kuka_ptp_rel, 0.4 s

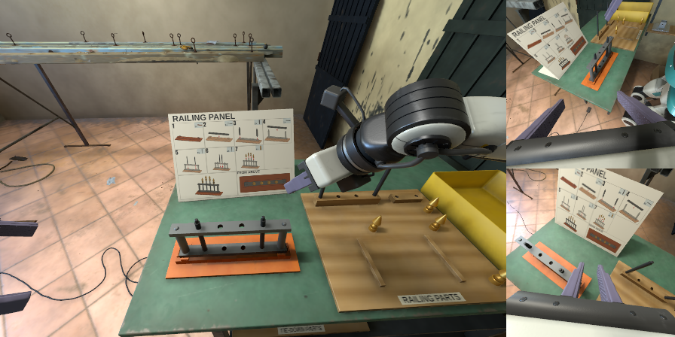R joints 103 50 -89 127 -104 70 -128, 472 -103 228, 50 29 -82, 50 -87 0, 32. L joints 99 123 -85 130 126 -71 -47, 303 351 231, 42 -56 -71, -80 -61 0, 128. Torso joints 345. Base. Camera 156 -1 526, 78 -1 -63, -1 -100 0

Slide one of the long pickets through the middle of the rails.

R: PTP_REL {A1 -0.89, A2 6.54, A3 0.55, A4 -7.99, A5 1.81, A6 -0.04, A7 -8.28}
